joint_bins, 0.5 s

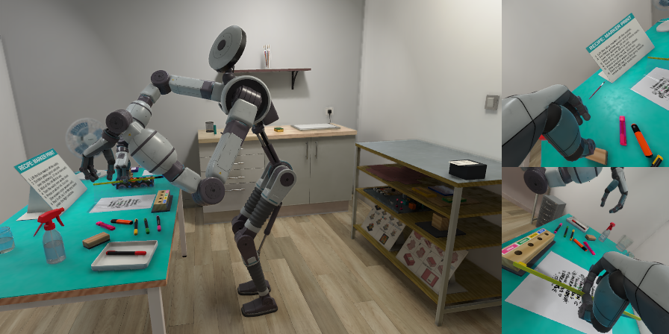R joints 130 23 -144 92 0 21 87, 714 -17 92, 0 7 -100, 11 99 7, 0, tips 24 46 133, 30 63 135, 9 56 79. L joints 50 30 11 110 38 -103 -6, 696 429 257, -1 0 -100, -98 17 1, 40, tips 21 -28 153, 34 -88 154, 9 -89 154. Torso joints 467. Base. Camera 292 1762 619, -15 -95 -26, -99 16 -3

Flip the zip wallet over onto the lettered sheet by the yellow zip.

143 117 128 131 133 130 141 0 128 128 128 128 128 128 128 128 128 128 128 128 128 128 128 128 86 128 128 128 128 128 128 128 128 128 128 128 128 128
